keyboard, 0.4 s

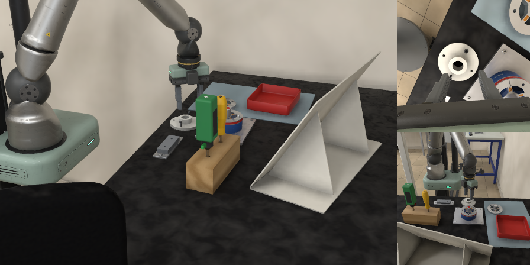R -30 647 1532, 0 100 0, 96 0 28, 52. Camera 1441, 0 44 90, 100 0 0

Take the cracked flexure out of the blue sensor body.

> d77 r27 s24 x9
